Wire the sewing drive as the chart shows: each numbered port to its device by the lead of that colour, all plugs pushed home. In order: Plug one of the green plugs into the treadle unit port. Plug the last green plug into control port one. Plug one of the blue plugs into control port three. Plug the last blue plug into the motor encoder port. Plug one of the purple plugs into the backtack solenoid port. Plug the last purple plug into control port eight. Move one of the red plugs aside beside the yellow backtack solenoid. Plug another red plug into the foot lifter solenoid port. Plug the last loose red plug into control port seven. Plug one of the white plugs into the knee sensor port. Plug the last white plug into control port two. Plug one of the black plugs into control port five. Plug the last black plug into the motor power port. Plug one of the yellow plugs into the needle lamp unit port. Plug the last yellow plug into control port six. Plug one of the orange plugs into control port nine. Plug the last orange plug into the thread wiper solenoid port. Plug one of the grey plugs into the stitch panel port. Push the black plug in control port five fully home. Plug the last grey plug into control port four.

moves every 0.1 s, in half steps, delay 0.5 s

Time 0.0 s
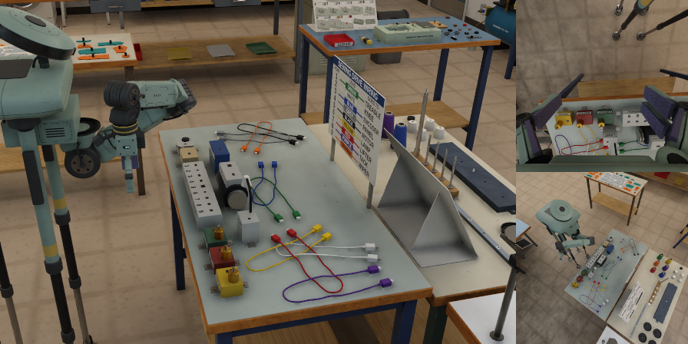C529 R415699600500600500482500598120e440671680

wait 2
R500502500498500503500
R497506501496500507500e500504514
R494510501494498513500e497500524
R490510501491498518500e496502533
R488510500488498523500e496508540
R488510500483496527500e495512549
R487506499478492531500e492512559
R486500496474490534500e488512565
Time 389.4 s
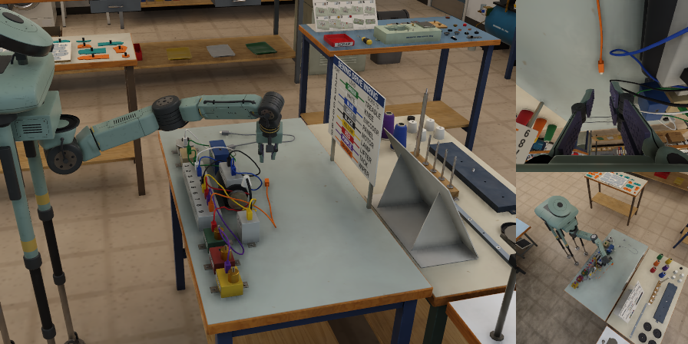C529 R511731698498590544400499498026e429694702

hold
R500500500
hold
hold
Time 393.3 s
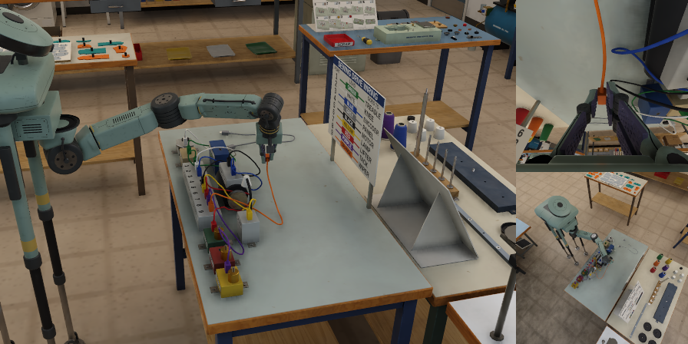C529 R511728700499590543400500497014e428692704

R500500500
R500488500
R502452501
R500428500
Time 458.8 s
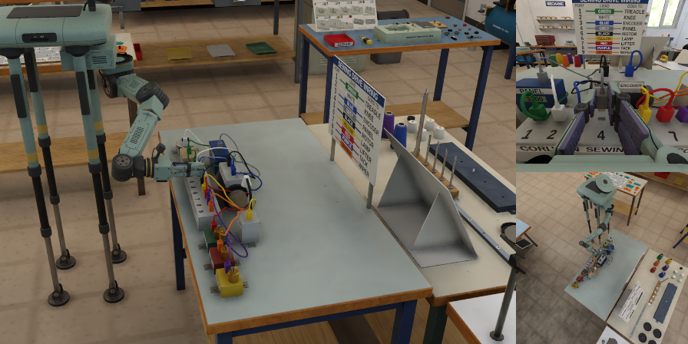C529 R452736686596512524524499403018e407703757

R494510499e497498498
R497512501
R500512500
R500514500
R500510500
R498508499
R500510500
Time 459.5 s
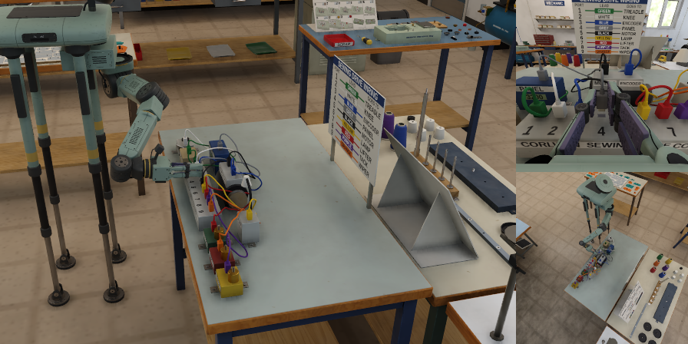C529 R451737686597512523523499403018e407703757

R500516500
R500520500499500502500
R500526500500500504500
R500528500499500509500
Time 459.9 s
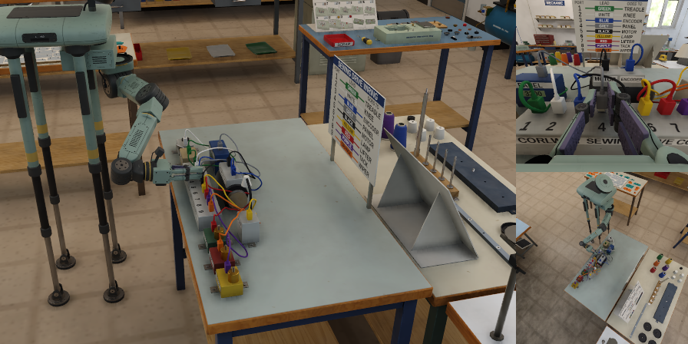C529 R451739686597512523524499403018e407704756

R500530500
hold
R500524500500500507500
hold
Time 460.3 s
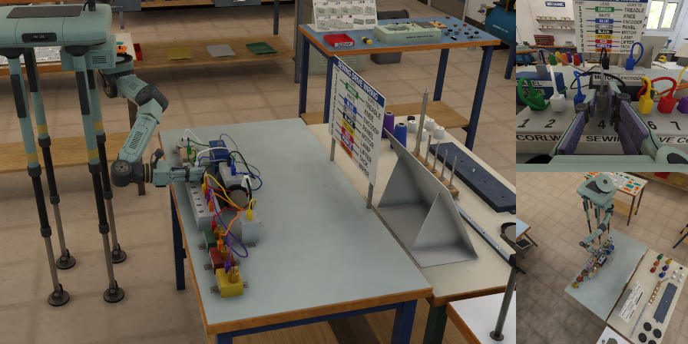C529 R451741686597511523524498403018e407706756

hold
R500512500502500504500
R500502500502500501500
R500498500502500501500
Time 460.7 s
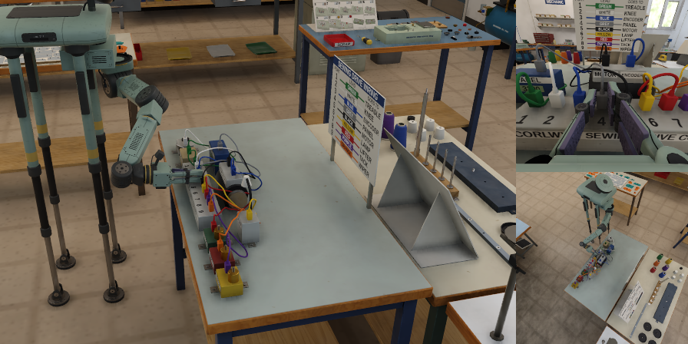C529 R451742686597511523524497403018e407707756

hold
R500496500
hold
hold
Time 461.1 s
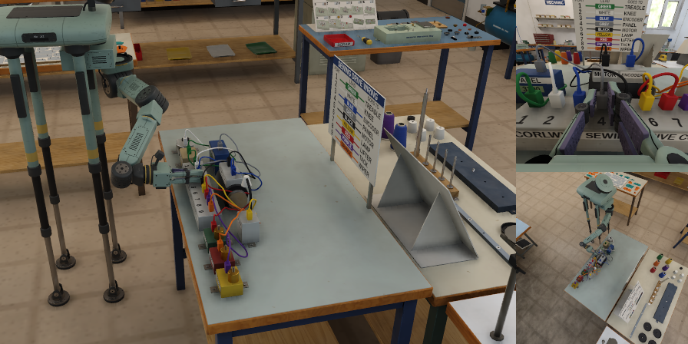C529 R451742686597511523524498403018e407706756

R500498500500500500510
R500500500500500500508
hold
hold
hold
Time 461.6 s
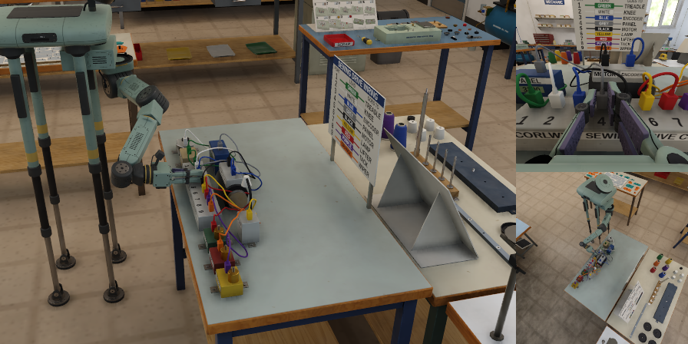C529 R451742686597512523523498403018e407706756

hold
hold
hold
R469480493e481486488
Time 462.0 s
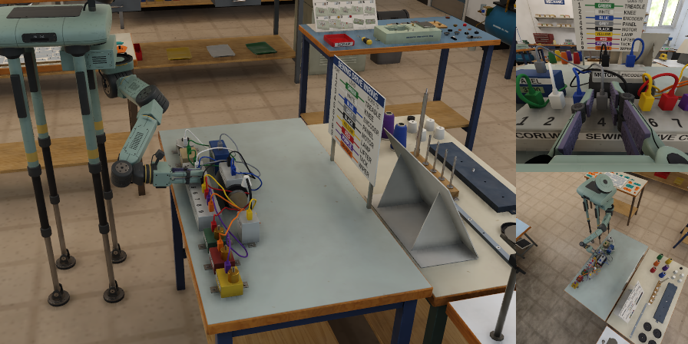C529 R451742686597512523524498403026e407706756

R440460484e457466478
R427442481e444450477
R435438483500498500540e441448482
R437438484500498500540e438452485
R433438482500500500540e434454485
R433444482500500500540e436464489
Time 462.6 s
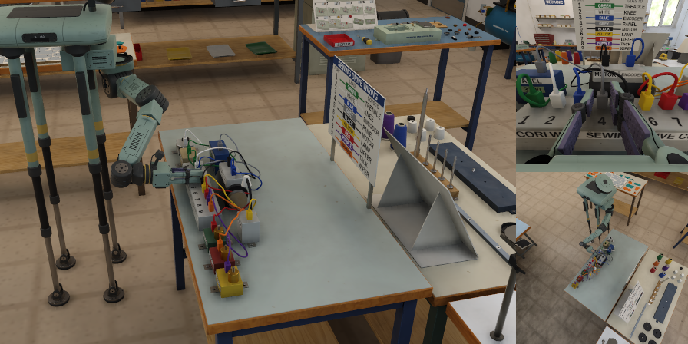C529 R449741685596512523524499403026e406705755

R438446485500500500540e441470489
R461468490500500500540e463484496
R488488497500500500540
R500500500500500500540
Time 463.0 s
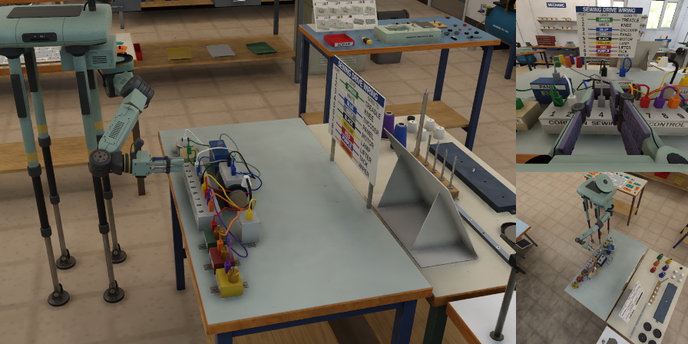C529 R434728681596512524524498403026e393694752

R500500500500500500540
R500500500
hold
hold
